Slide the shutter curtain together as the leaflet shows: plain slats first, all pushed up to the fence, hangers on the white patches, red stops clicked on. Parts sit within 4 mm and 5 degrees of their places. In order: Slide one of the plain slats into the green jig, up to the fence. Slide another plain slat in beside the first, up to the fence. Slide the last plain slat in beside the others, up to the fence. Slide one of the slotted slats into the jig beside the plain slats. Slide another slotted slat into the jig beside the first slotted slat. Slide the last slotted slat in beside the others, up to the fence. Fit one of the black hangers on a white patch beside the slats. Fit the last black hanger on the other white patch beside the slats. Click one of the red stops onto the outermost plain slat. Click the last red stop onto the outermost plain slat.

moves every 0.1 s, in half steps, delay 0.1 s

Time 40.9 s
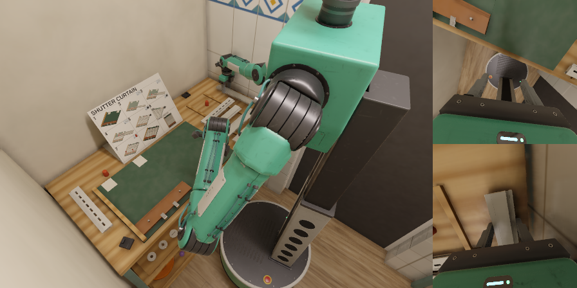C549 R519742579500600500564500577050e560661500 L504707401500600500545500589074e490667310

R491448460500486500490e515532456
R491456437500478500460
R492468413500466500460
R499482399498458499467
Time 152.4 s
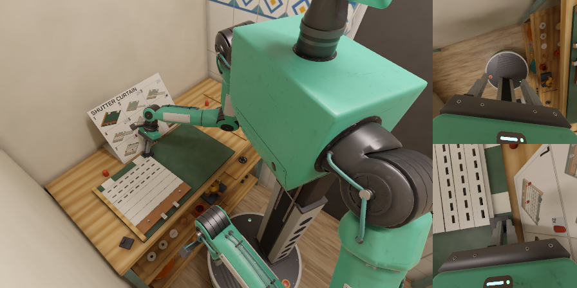C549 R411739444472590466423500564009e517678441 L500707312500600500459500591074e561667244

R476502468
R464502455
R458504446
R452502438
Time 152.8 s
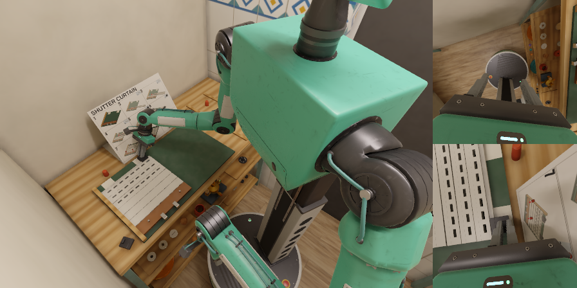C549 R405739436472590466423500564009e512679437 L500707312500600500459500591074e561667244

R450494435
R449484437
R445480435
R444490432
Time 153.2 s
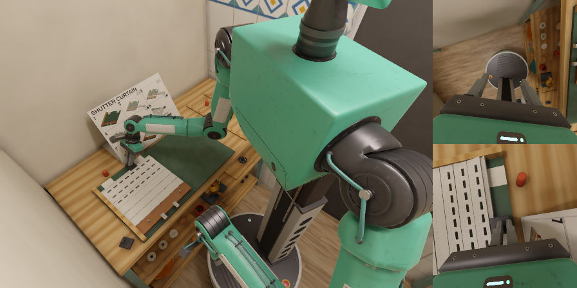C549 R393737422472590466423500564009e502679430 L499707312500600500459500591074e561667244

R445498430
R446500433
R453500441
R461500452
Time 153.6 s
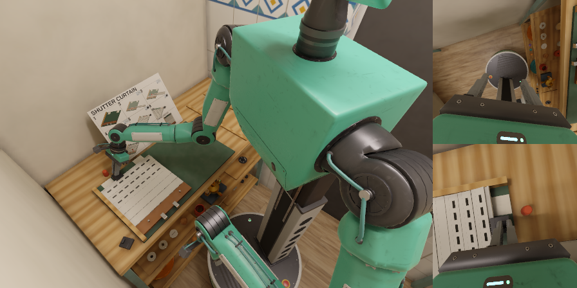C549 R381736407472590466423500564009e490678421 L499707312500600500459500591074e561667244

R473500464
R485500477
R491500487
R496502494
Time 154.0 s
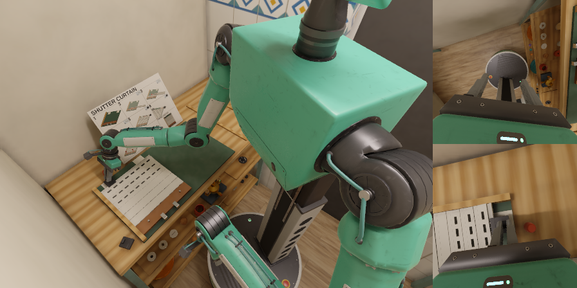C549 R375737400472590466423500564009e483676416 L499707312500600500459500591074e561667244

R499502497
hold
hold
hold
R502500501500500500521
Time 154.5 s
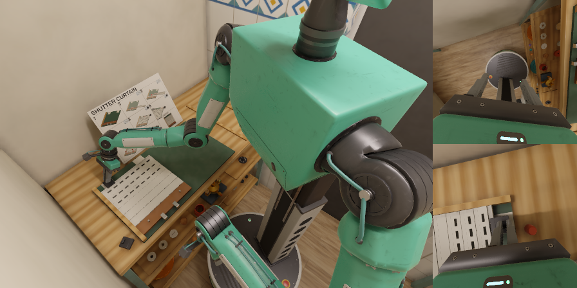C549 R375737399472590466423500564009e483675416 L499707312500600500459500591074e561667244

hold
hold
hold
R502498501
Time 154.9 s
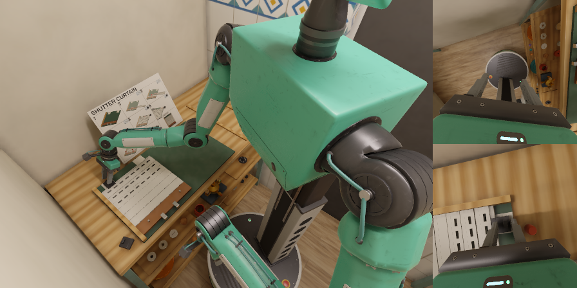C549 R375737399472590466423500564030e482675416 L500707312500600500459500591074e561667244

R502492501
R502482501
R502472501
R501464503500500500503
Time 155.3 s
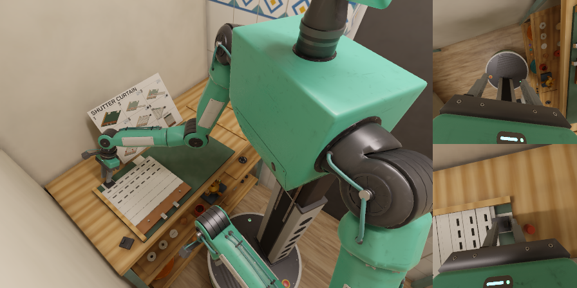C549 R375734399472590466423500564030e483675416 L499707312500600500459500591074e561667244

R500458504
R498464504
R499476502
R502486501
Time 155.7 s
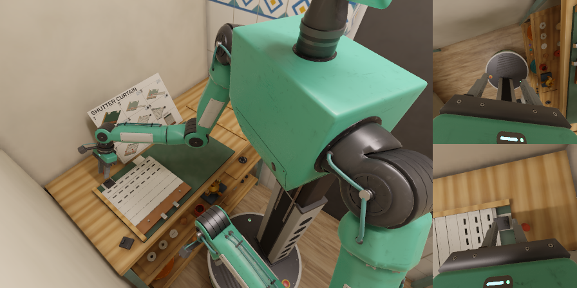C549 R374726400472590466423500564033e483676416 L500707312500600500459500591074e561667244

R502494501
hold
hold
R502502496500498500500
R507502481501496498500e499500502
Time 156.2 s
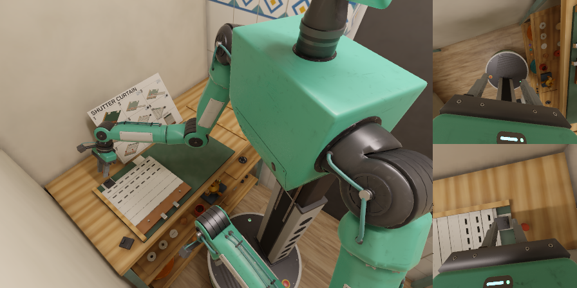C549 R374725400472590466423500564033e483675416 L499707312500600500459500591074e561667244

R513504455502492496500e499500497
R522506424504488496500e499500488
R533508398508482493500e500500482
R546510380511478492500e499500479
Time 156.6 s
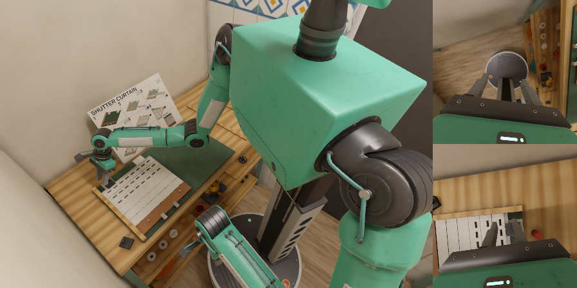C549 R378726387477592467419501558033e483675415 L499707312500600500459500591074e561667244

R559510368512476490500e500500478
R569512365513476491500e499500475
R577512371514476494500e501500476
R584512381513476495500e503500477
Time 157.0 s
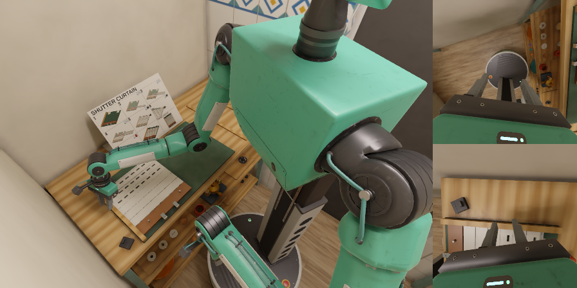C549 R391728358489596474409501542033e483676410 L499707312500600500459500591074e561667244

R578510400511478496500e501500480
R571508419511482496500e500500482
R559506440508486497500e500500487
R539506461504490500500e500498491
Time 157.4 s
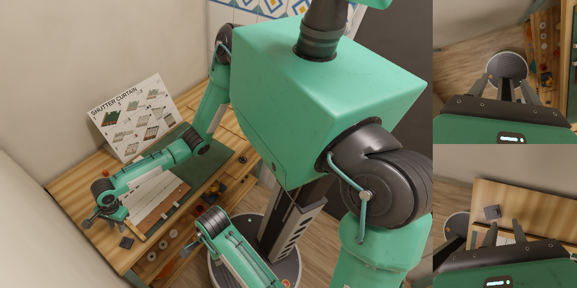C549 R407730337495598482404500528033e483676406 L500707312500600500459500591074e561667244

R520504483e500498496
R508502497500498500500
hold
R502500501
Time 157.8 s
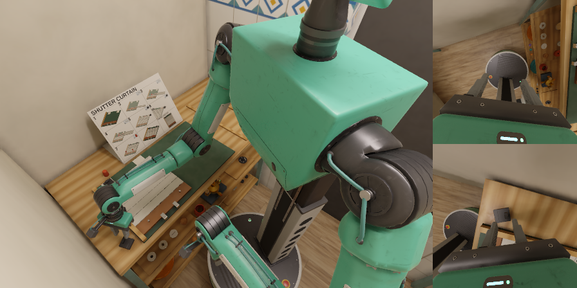C549 R411731334495598483403500525033e484675405 L500707312500600500459500591074e561667244

hold
R500502500
R498508499500502500500
R497516496
R496524496
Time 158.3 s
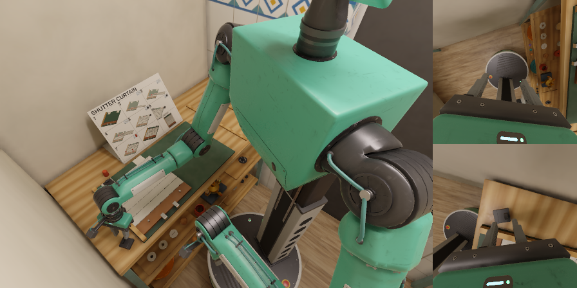C549 R411732333495598483403500525033e483675404 L500707312500600500459500591074e562667244

R496530494500502500500
R499534497
R498532499
R500526500
